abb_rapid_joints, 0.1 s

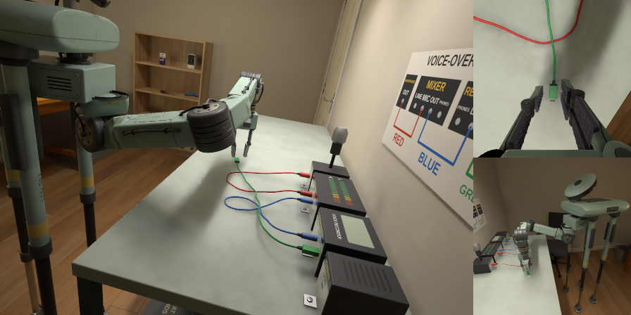R joints 35 104 -74 109 109 -100 -14, 640 166 49, 0 0 -100, -100 -3 0, 32. Torso joints 564. Base. Camera 533 -769 381, 10 93 -36, 99 -5 14
MoveAbsJ [34.9,104.0,-73.8,108.6,108.6,-100.2,-14.1], vmax, fine, tool0;
g_MoveTo 32.3;
Set_torso [563.6];
Set_base [0.0,0.0,0.0];

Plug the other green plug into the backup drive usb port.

MoveAbsJ [34.9,103.8,-74.0,108.9,108.4,-99.9,-13.4], vmax, fine, tool0;
